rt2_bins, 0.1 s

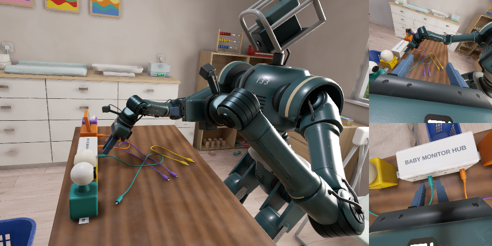R 615 -154 59, 53 0 -85, 0 -100 0, 26. L 414 166 307, 8 -95 -30, -100 -9 1, 82. Base. Camera 641 738 476, -33 -89 -32, -94 32 9

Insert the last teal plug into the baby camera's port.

0 120 128 143 128 128 128 195 128 134 123 133 132 140 157 128 128 128
